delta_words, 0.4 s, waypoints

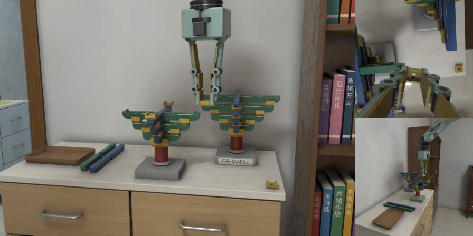R 82 140 1025, 1 100 0, 91 -1 -41, 27. Camera 378, 0 19 98, 100 1 0

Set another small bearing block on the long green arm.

R left 29 up 1 away 17 ccw 12 close 27
